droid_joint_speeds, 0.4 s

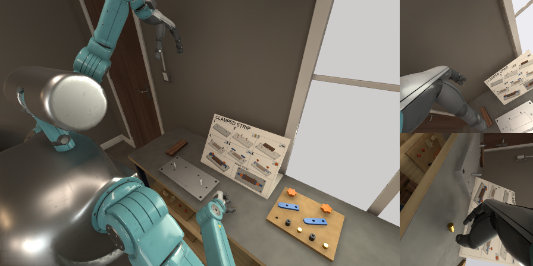R joints -4 49 -30 128 -10 -50 -3, 412 -268 46, 55 -45 -71, 64 77 1, 16, tips 15 25 124, 16 69 125, 6 43 75. L joints 134 -1 -57 49 68 -115 46, 480 31 640, 0 0 -100, -100 0 0, 96, tips 15 12 123, 21 -106 124, 4 -106 125. Torso joints 347. Base. Camera -19 -474 760, 64 52 -56, 58 -81 -7

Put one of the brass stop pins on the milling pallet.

[-0.05, -0.06, -0.03, -0.20, -0.12, 0.23, 0.02, 0.83, 0.000, 0.000, 0.000, 0.000, 0.000, 0.000, 0.000, 0.000, 0.000, 0.00, 0.00, 0.00, 0.00, 0.00, 0.00, 0.00, 0.00, 0.000, 0.000, 0.000, 0.000, 0.000, 0.000, 0.000, 0.000, 0.000, 0.000, 0.000, 0.000, 0.000]
